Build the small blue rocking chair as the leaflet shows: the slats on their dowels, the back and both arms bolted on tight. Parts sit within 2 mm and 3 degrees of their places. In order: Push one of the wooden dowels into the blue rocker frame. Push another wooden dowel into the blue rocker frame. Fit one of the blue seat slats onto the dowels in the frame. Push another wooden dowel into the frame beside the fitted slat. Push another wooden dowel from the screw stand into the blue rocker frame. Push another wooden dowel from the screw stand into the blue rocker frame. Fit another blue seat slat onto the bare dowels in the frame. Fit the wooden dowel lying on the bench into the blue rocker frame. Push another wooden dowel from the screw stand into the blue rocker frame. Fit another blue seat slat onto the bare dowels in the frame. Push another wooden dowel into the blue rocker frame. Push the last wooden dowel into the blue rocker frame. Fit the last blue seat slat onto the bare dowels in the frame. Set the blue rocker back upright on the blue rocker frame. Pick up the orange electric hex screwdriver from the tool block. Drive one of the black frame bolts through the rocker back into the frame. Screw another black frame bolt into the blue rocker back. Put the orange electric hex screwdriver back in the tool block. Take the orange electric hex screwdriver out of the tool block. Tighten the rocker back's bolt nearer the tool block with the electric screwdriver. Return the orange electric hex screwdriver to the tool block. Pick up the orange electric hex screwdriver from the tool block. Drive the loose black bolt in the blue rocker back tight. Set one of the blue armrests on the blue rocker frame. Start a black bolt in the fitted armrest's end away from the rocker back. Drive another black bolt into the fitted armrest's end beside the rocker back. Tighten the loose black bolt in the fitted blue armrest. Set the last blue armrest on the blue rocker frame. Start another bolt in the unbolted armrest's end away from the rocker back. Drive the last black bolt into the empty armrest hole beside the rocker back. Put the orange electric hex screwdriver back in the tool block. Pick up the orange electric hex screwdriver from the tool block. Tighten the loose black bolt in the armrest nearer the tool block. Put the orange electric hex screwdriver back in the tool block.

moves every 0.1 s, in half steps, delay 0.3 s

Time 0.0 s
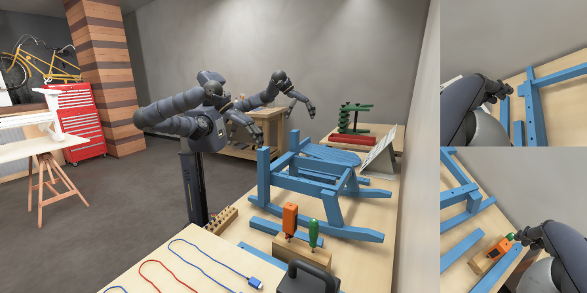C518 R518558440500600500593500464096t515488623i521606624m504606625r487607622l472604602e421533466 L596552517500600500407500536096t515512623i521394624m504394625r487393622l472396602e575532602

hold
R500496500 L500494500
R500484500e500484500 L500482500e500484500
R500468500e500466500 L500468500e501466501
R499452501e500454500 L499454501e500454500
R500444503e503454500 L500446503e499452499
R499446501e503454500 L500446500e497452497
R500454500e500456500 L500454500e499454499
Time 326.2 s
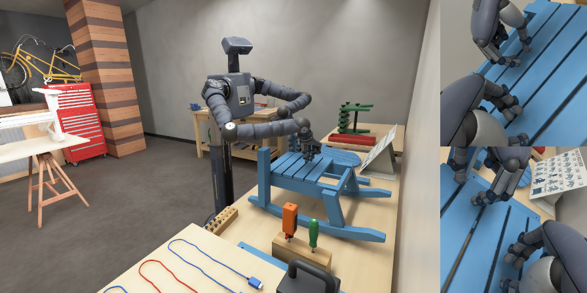C518 R597604500500600500574500568017t515531624i523562625m506562625r490541566l478539559e500558486 L597601534498600502453497588022t515472625i523435626m506435626r490460566l479461559e640541616

R415500486501488501500 L506502500499538499500t501493498i500504499m500504499r500500498l500500499
R439500490501492501500 L503504500499538501500t500505501i501497501m500497501r500500501l500500501
R469500494 L503502500499538501500
R490500499 L506502500499536501500t499505502
L506502500500536500500e507470501
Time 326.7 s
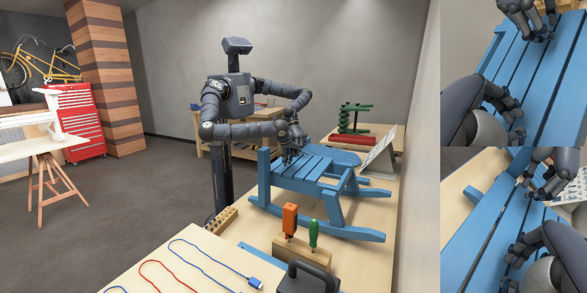C518 R571604496499600500565501576017t515531624i523562625m506562625r490541566l478539559e479554483 L598601534500600502486498599009t516464623i523441624m506440624r490460565l479461559e643536622

L503500500499538499500
L503502500499538499500
L503504500500538500500
L503502500499538501500
L503500500499538501500
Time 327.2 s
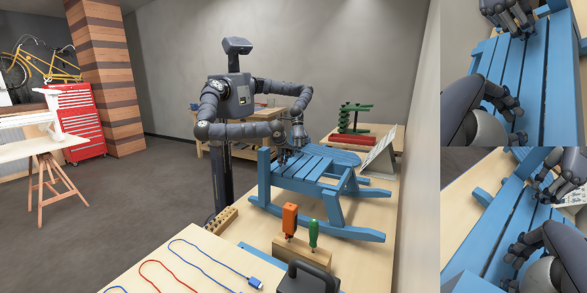C518 R568603495499600500565501576017t515531624i523562625m506562625r490541566l478539559e478554483 L599602534500600501521499598017t515469625i524438625m506437625r490460566l478461560e644529622

L504502501500538500500e499480484
L503502500500538500500
L500502500500532500500
R500502500 L500502500499524501500
R500510500 L501510501
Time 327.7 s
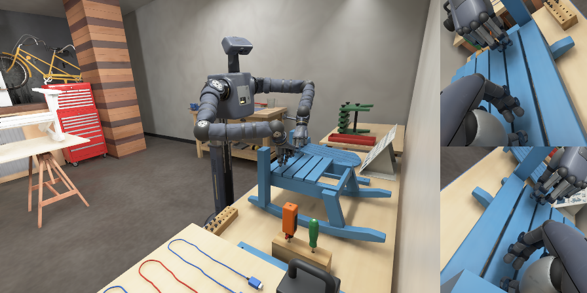C518 R568604495499600500565501576017t515531624i523562625m506562625r490541566l478539559e478554483 L600602533500600501553499585017t515469625i524438625m506437625r490460566l478461560e644523619

R500518500 L501520501500504500500
R500522500 L499524501
R500524500 L499522501e497508494
R497524500 L500522500e499502496
R497526500 L500524500e497508494
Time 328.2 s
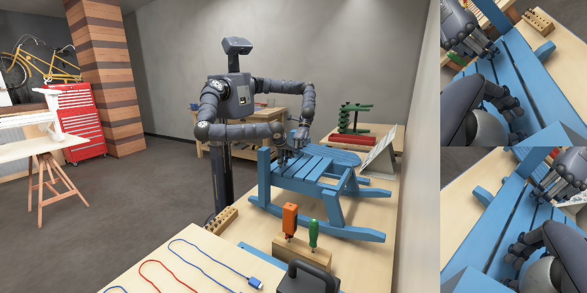C518 R568606495499600500565501576017t515531624i523562625m506562625r490541566l478539559e478555483 L600605533499600500564500577017t515469625i524438625m506437625r490460566l478461560e644527619

R497536500 L500532500t500499500
R497544497500498503500i501501501 L501538499t501499500
Ri500501500 L503538500
R500540494r500500499l501500499 L504534499
R503518492 L507512496
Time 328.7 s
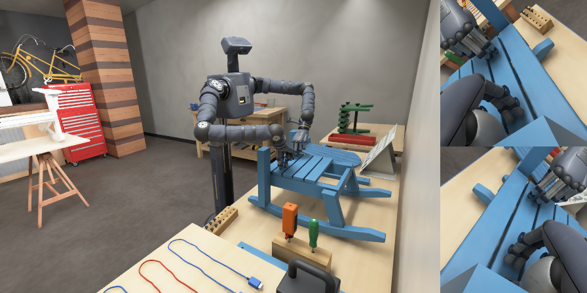C518 R568608496500600499565501576016t515530624i523561625m506561625r490541566l478539559e479556484 L600608534500600499564500577018t515470624i524438625m506437625r490460566l478461560e643528617

R503494492m500501501r500500498 L508488494t499494499i499502500m500502500r500500499l500500499
R503474492 L506468494t500490498i499505499m500504499r500500497l501500497
R497462500l500500499 L500456500t500492498
R496466504t500501500 L496466507t500504501i500498501m500499501r500500501l500500501
Rt500500501i501500501r500500502l500500502 L496486504499500499500i501497501l500500502
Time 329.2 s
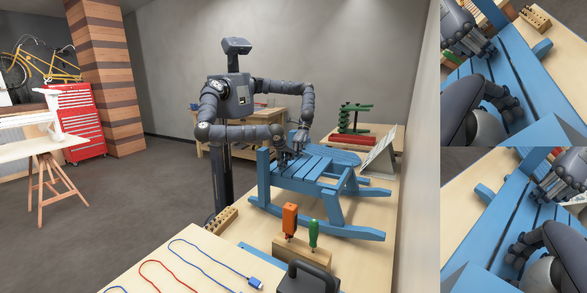C518 R568607495498600499564502577016t515531624i523562625m506562625r490541564l479539558e478555483 L600607533500600501564500577014t515467624i524438625m506438625r490460565l478461559e644527618

Rl500500502
Li500499500
L501502499
hold
Rt500500499
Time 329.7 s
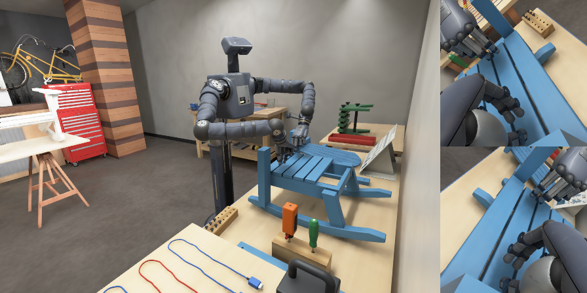C518 R568602495499600499564501577017t515531625i524562626m506562625r490541566l479539559e478554483 L600601533500600500564500577015t515468624i524438626m506438626r490460566l479461559e644524619

R500496503 L499498501
R500494503500500497500 L499500501
R500494503
hold
R499498501 L499498501
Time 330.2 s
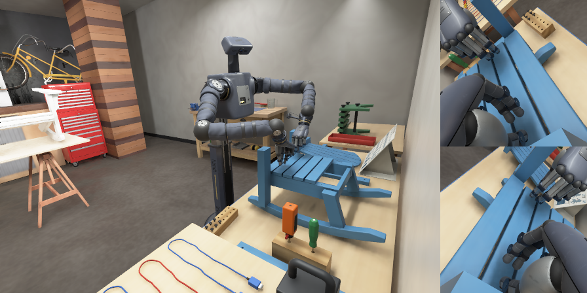C518 R568602495499600499564501577016t515531624i524562626m506562625r490541566l479539560e478553483 L600601534500600500564500577016t515469625i523438626m506438626r490460566l479461559e644524619

hold
hold
R506478497500504500500 L500474500
R514458497500508500500 L500444500
R533456493500518500500 L500414500
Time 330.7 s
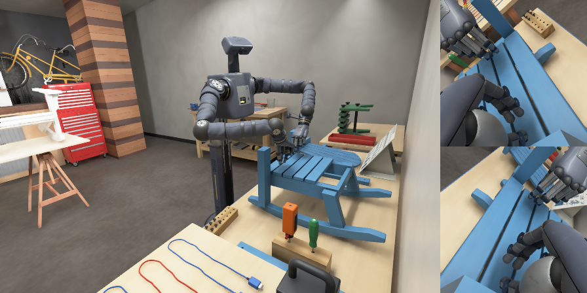C518 R568601496500600499564500577017t515531624i524562626m506562625r490541566l479539560e477553483 L600601534500600500564500577016t515469625i523438626m506438626r490460566l479461559e644524619

R551466489500528500500 L499402501e507448513
R561472484501534499500e524498496 L501396501e503442511
R561474484500536500500e535498496 L500400500e500448511
R561474484500536500500 L500418500e499460507
R559474486500534500500 L499440501
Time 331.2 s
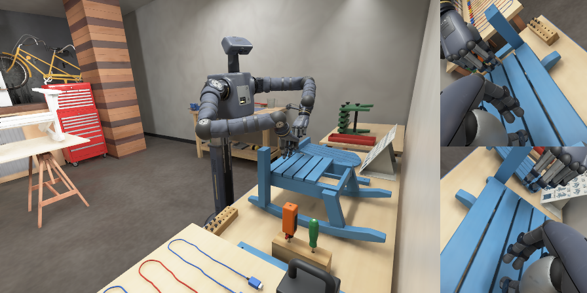C518 R576592493500600500576500566017t515531624i524562626m506562625r490541566l479539560e483551481 L600582534500600500564500577016t515469625i523438626m506438626r490460566l479461559e645513623

R559474486499534499500 L500470500
R559474486499534499500 L500490500
R559474486499534499500
R557476486500534500500
R547480487500528500500
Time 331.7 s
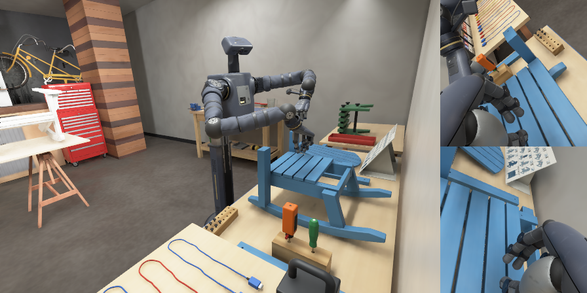C518 R592585489500600500592500538017t515531624i524562626m506562625r490541566l479539560e494551481 L600566534500600500564500577016t515469625i523438626m506438626r490460566l479461559e645507624

R534484491499520499500
R518490496499512499500
hold
hold
hold
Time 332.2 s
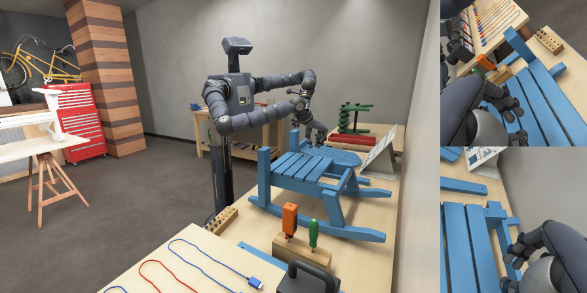C518 R604580486500600500599500514017t515531624i524562626m506562625r490541566l479539560e504549481 L600566534500600500564500577016t515469625i523438626m506438626r490460566l479461559e645507624

B500500498
B500500494
B500500487
B500500479
R497500497 B500500471
L497500497 B500500464
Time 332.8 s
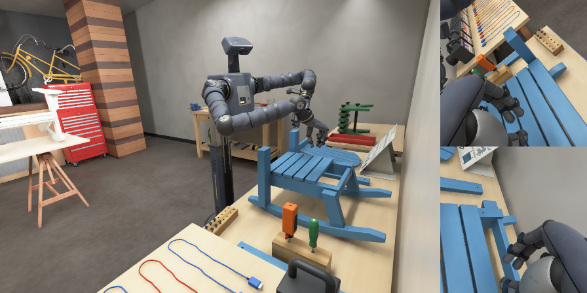C518 R603580485500600500599500512017t515531624i524562626m506562625r490541566l479539560e501549482 L599566533500600500565500576016t515469625i523438626m506438626r490460566l479461559e645507622

B500500458
R497500500 B500500452
B500500446
B500500441
B500500436
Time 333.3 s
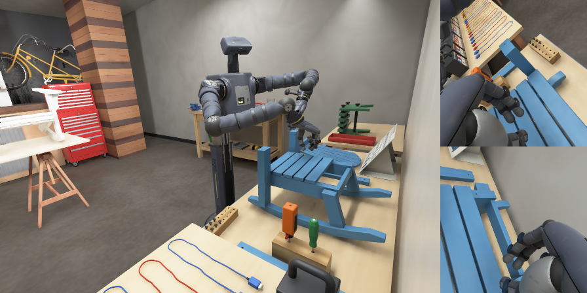C518 R587580475500600500600500500017t515531624i524562626m506562625r490541566l479539560e484549484 L589566523500600500574500567016t515469625i523438626m506438626r490460566l479461559e646507603

B500500431
L497500500 B500500426
R497500500 B500500423
B500500420
B500500418
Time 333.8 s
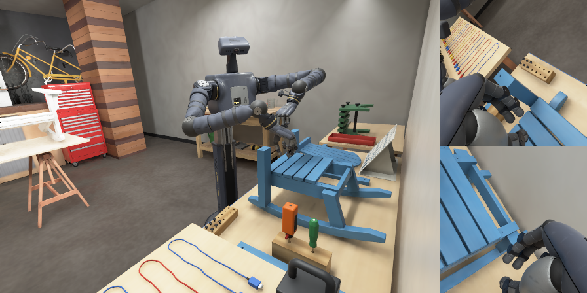C518 R554580461500600500597500477017t515531624i524562626m506562625r490541566l479539560e455549495 L567566508500600500588500548016t515469625i523438626m506438626r490460566l479461559e641507572

B500500415
B500500414
B500500413
B500500414
B500500414
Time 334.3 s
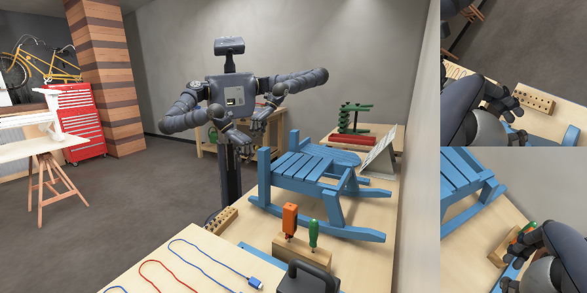C518 R508580456500600500586500449017t515531624i524562626m506562625r490541566l479539560e423549518 L534566496500600500598500520016t515469625i523438626m506438626r490460566l479461559e624507535

B500500415
B500500416
B500500419
B500500423
B500500426
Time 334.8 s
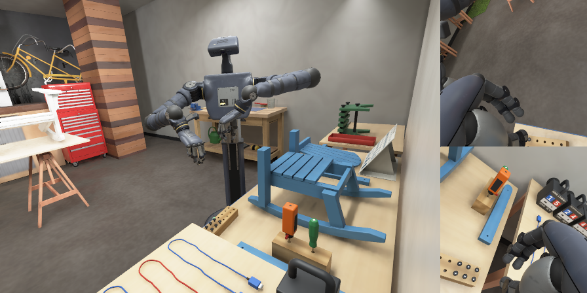C518 R461580465500600500566500425017t515531624i524562626m506562625r490541566l479539560e399549551 L498566496500600500599500488016t515469625i523438626m506438626r490460566l479461559e595507504

B500500430
B500500435
B500500440
R503498500 B500500445
B500500451
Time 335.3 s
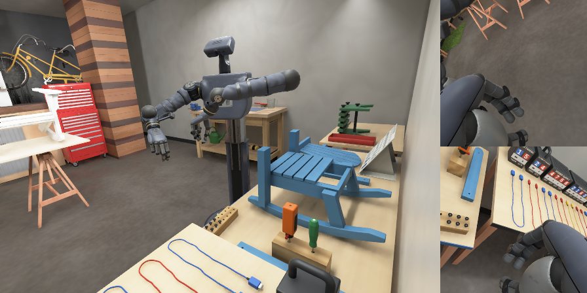C518 R423580485500600500542500409017t515531624i524562626m506562625r490541566l479539560e388549583 L468566504500600500592500462016t515469625i523438626m506438626r490460566l479461559e564507486

B500500458
R501500499 B500500465
L503500497 B500500471
B500500478
R501500499 B500500485
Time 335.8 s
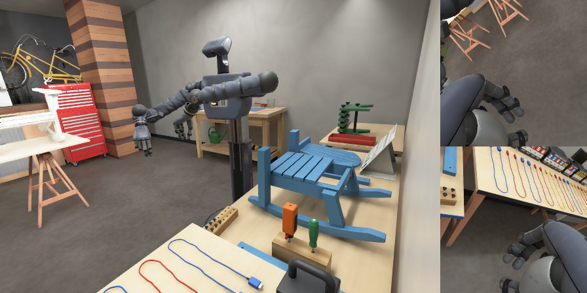C518 R402580504500600500525500403017t515531624i524562626m506562625r490541566l479539560e386549605 L449566515500600500584500445016t515469625i523438626m506438626r490460566l479461559e543507479

R503500497 L503498500 B500500493
B497500498
B490500500
B480500501
B469500501
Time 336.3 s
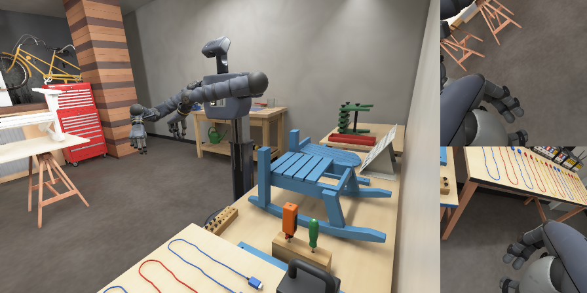C518 R397580511500600500519500402017t515531624i524562626m506562625r490541566l479539560e386549611 L444566518500600500580500440016t515469625i523438626m506438626r490460566l479461559e537507478

B459500501
B451500500
B445500500
R501498501 L501500501 B439500500
B434500501
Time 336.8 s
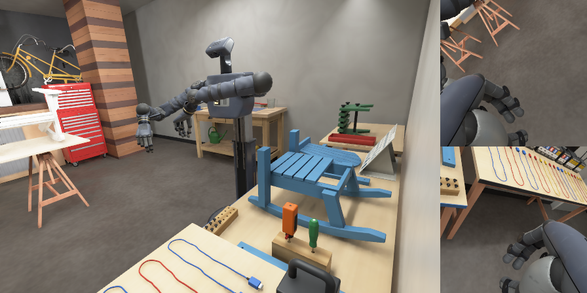C518 R406580522500600500519500402017t515531624i524562626m506562625r490541566l479539560e397549625 L453566530500600500580500441016t515469625i523438626m506438626r490460566l479461559e548507492

B431500501
B430500501
B431500501
B433500501
B436500500
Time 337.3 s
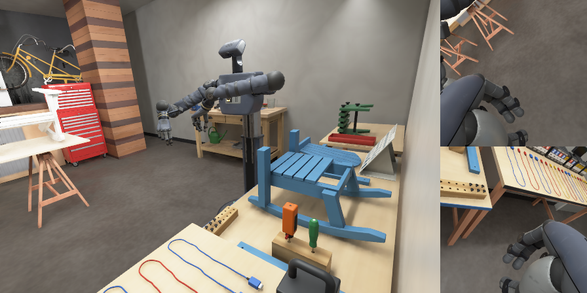C518 R427580548500600500520500402017t515531624i524562626m506562625r490541566l479539560e419549652 L475566556500600500581500441016t515469625i523438626m506438626r490460566l479461559e570507519

B441500500
B447500500
B455500501
B464500501
B474500500
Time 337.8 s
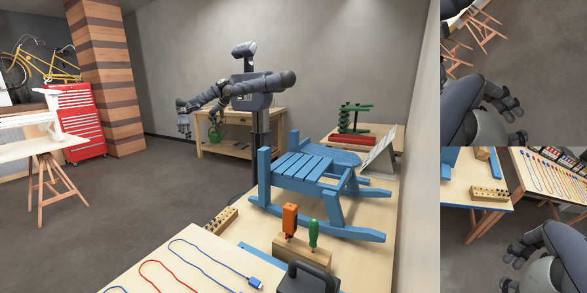C518 R449580575500600500520500402017t515531624i524562626m506562625r490541566l479539560e439549677 L496566583500600500581500441016t515469625i523438626m506438626r490460566l479461559e591507545

B484500500
hold
B499500505
B501500512
B500500521
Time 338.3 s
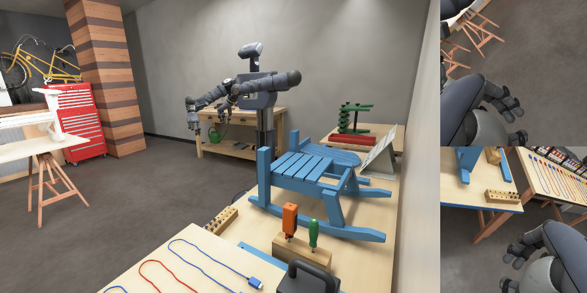C518 R459580587500600499520500402017t515531624i524562626m506562625r490541566l479539560e447549687 L506566595500600500581500441016t515469625i523438626m506438626r490460566l479461559e599507555

B500500529
R506498500 L506498500 B500500537
R504498499 B500500545
B500500551
B500500557
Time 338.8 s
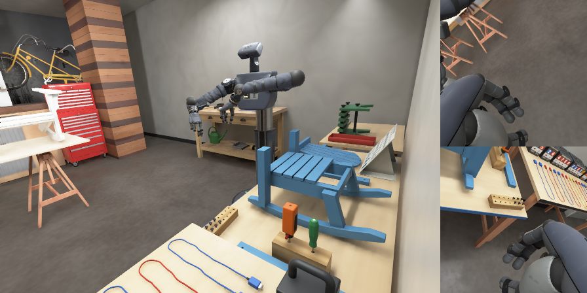C518 R465580579500600500526500404017t515531624i524562626m506562625r490541566l479539560e447549676 L512566590500600500585500447016t515469625i523438626m506438626r490460566l479461559e609507557

B500500563
R503498500500498500500 L503500500 B500500569
B500500574
R503500500 B500500577
B500500580
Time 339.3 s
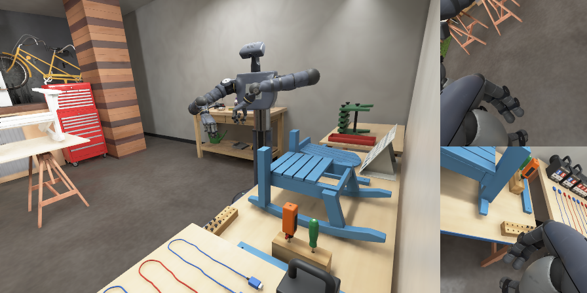C518 R489580558500600500546500411017t515531624i524562626m506562625r490541566l479539560e452549648 L533566579500600500594500465016t515469625i523438626m506438626r490460566l479461559e636507568

B500500583
B500500585
R501498501 B500500585
B500500585
B500500585
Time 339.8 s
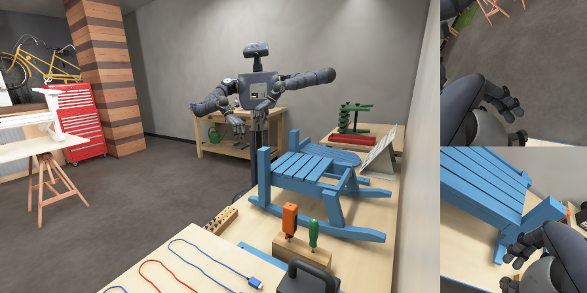C518 R530580539500600500570500429017t515531624i524562626m506562625r490541566l479539560e469549614 L566566571500600500600500494016t515469625i523438626m506438626r490460566l479461559e668507591

B500500583
B500500580
B500500577
B500500573
B500500568
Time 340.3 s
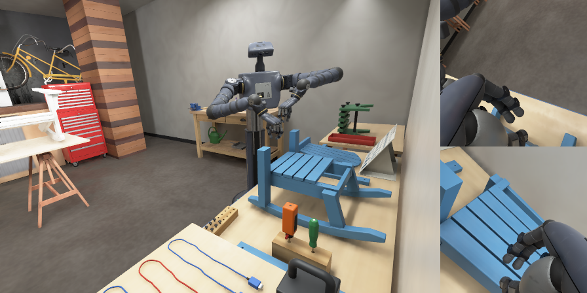C518 R577580532500600500589500454017t515531624i524562626m506562625r490541566l479539560e495549585 L601566574500600500597500525016t515469625i523438626m506438626r490460566l479461559e692507624

B500500562
R497500500 B500500556
B500500550
B500500543
B500500535
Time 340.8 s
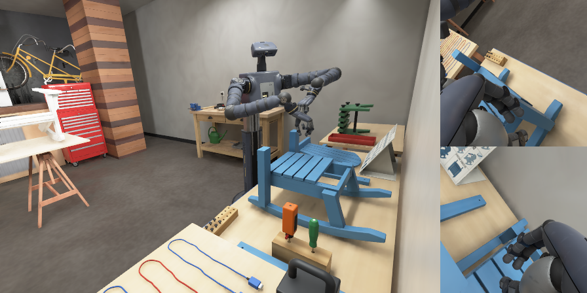C518 R616580538500600500597500478017t515531624i524562626m506562625r490541566l479539560e522549569 L628566584500600500588500548016t515469625i523438626m506438626r490460566l479461559e703507654

R497500500 L497500500 B500500527
B500500519
B500500511
R496500499500502500500 L497498497
hold
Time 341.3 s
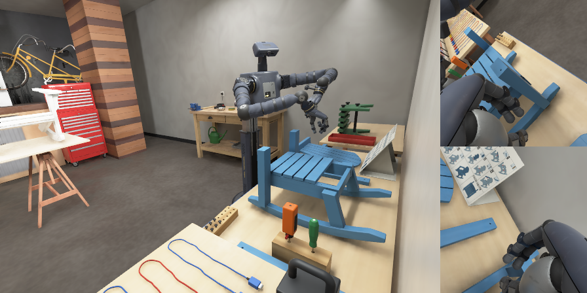C518 R635580545500600500600500491017t515531624i524562626m506562625r490541566l479539560e536549563 L641566593500600500580500560016t515469625i523438626m506438626r490460566l479461559e706507670

R499500499
hold
hold
hold
Lt500503500i500495501m500498500
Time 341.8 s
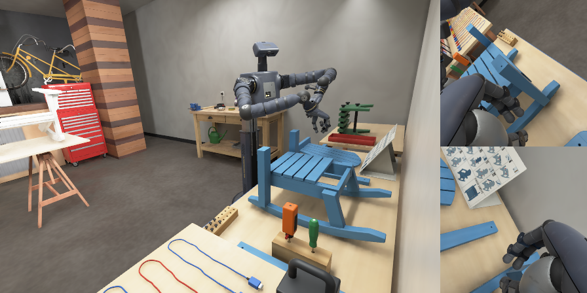C518 R636580545500600500600500491017t515531624i524562626m506562625r490541566l479539560e537549563 L642566593500600500579500561016t515469625i523438626m506438626r490460566l479461559e706507671

Lt499514502i500483503m500489502r500502510l501501503
Lt499530502i499468502m500478503r498493535l501502520
Lt500537499i498465498m499465501r496463553l498483543
Lt501530496i498474495m498467498r496437544l493447543
Li498487496r496442521l490437524
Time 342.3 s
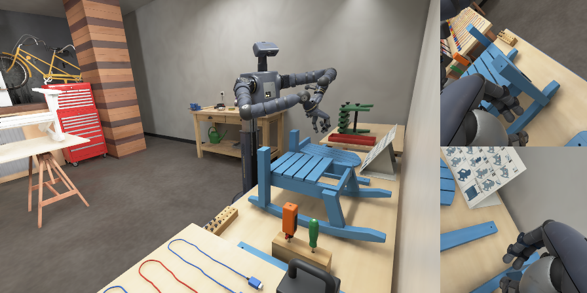C518 R636580545500600500600500491017t515531624i524562626m506562625r490541566l479539560e537549563 L642566593500600500579500561032t515476626i524427628m506432627r490461571l479462561e706507671

Lm499489498r502472504l495455503
Lr502487498l500481494
Lr502494499l501491496
hold
Ri500502500m500501500
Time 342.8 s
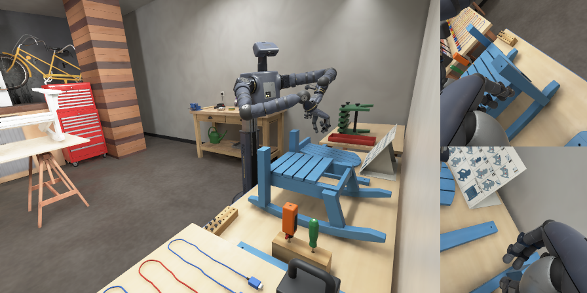C518 R636580545500600500600500491017t515531624i524562626m506562625r490541566l479539560e537549563 L642566593500600500579500561096t515511623i521399626m504394626r487399623l471402606e706507671

Rt500493502i500510502m500505501r500499503
Rt500478503i499523503m500514503r499499520l502496509
Rt500469501i499533500m499528502r497520547l500505534
Rt501469498i498531497m498538499r495547553l496535548
Rt501478497i497520496r498560535l491564534
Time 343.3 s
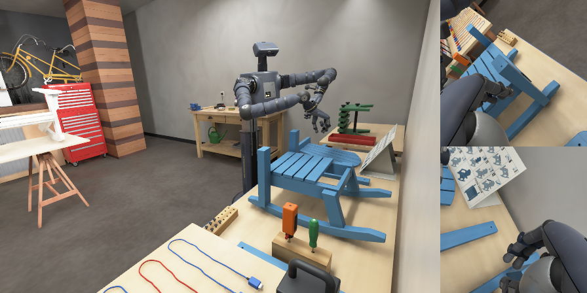C518 R636580545500600500600500491024t515528625i524568627m506565626r490540568l479539560e537549563 L642566593500600500579500561096t515512623i521399626m504393626r488394622l472397603e706507671

Ri498510498r500545511l492556512
Rt500493498m500506499l498530496
Rt499496499i500502500r501511498l500510495
Rr500507499l500507496
hold
